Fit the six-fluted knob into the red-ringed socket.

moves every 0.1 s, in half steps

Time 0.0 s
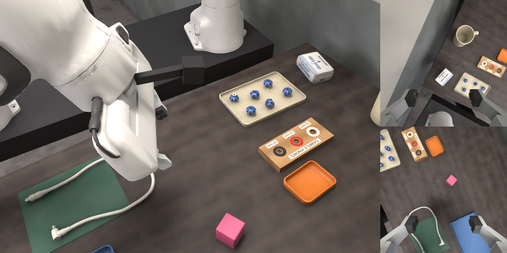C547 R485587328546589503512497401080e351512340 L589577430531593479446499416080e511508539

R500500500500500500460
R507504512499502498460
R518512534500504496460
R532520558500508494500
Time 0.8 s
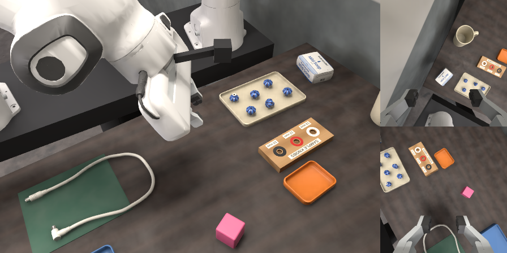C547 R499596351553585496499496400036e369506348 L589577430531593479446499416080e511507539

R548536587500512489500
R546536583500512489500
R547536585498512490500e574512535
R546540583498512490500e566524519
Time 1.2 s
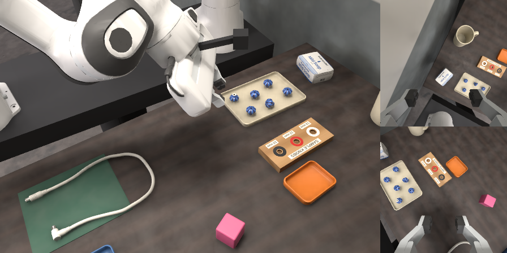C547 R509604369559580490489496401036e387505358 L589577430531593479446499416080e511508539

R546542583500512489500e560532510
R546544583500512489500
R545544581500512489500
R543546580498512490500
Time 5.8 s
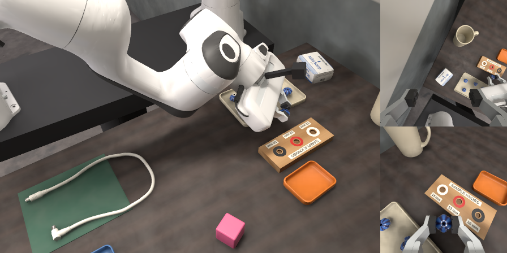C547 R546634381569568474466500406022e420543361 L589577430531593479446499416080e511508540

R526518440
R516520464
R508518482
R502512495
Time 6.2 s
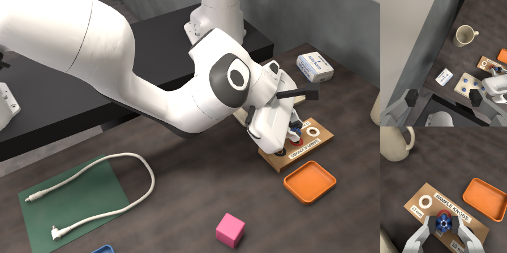C547 R550638371569567474466500406022e421550360 L589577430531593479446499416080e511508539

hold
hold
hold
hold
R506504500
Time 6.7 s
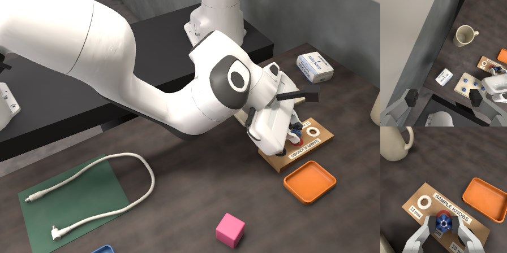C547 R550638371569567474465500406022e421550360 L589577430531593479446499416080e511508539

R510510498
R507514497
R503512497
R500512500
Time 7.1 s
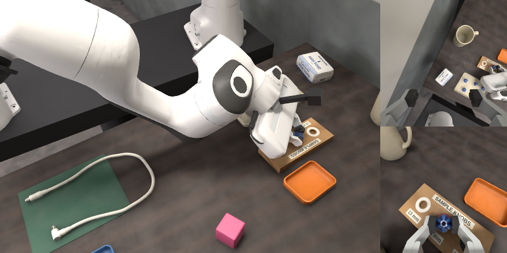C547 R552641371569567474465500406022e422553361 L589577430531593479446499416080e511508540

R500510500
R500510500
hold
hold
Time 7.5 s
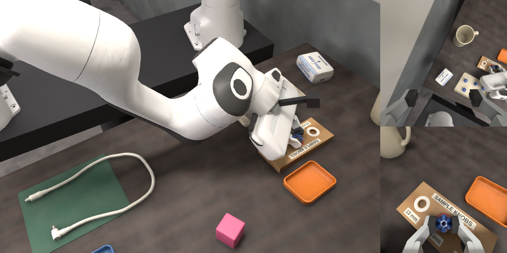C547 R551642371569567474465500406022e422554361 L589577430531593479446499416080e511508540

hold
hold
R500502500500500500514
hold
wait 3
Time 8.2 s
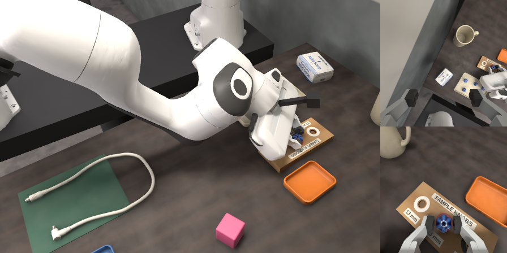C547 R551642371569567474465500406036e422554361 L589577430531593479446499416080e511508539

hold
R500496500500500500540
R500482500500500500540e494490491
R496464501500500500522
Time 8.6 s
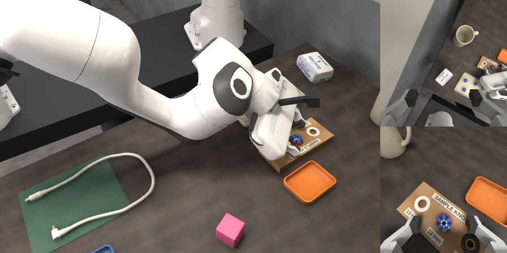C547 R551641371569567474466500406076e422554360 L589578430531593479446499416080e511508539

R486442503
R478428509
R470428510
R464436512
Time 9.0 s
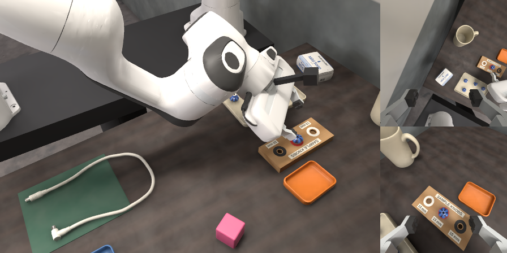C547 R547627372570567474465500406080e417540359 L589578430531593479446499416080e511508540

R461444516e467440494
R465454514
R477476507
hold
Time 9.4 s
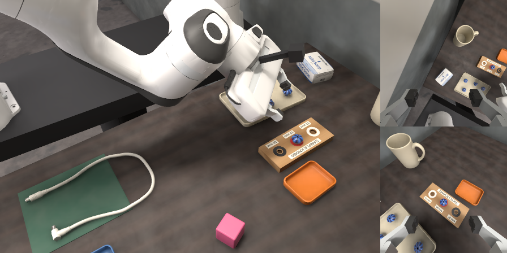C547 R540617375570567474466500406080e411529358 L589577431531593479446499416080e511508540

hold
hold
hold
hold
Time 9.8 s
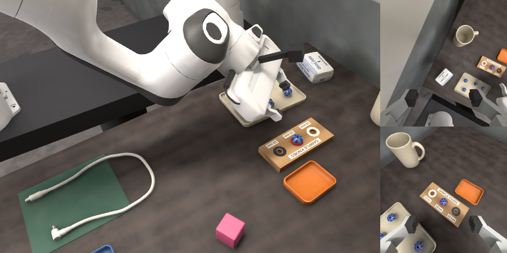C547 R540617375569567474466500406080e411529358 L589577430531593479446499416080e511508540

hold
hold
hold
hold
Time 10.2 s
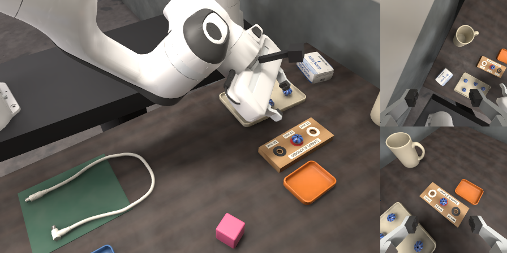C547 R540617375569567474466500406080e411529358 L589577430531593479446499416080e511508540

hold
hold
hold
hold
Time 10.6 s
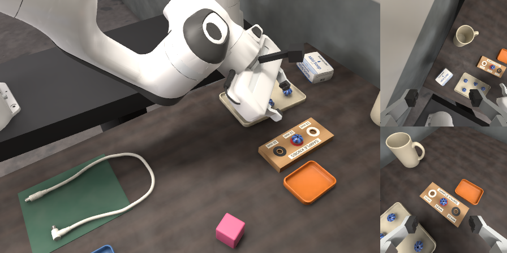C547 R540617375569567474465500406080e411529358 L589577430531593479446499416080e511508540

done
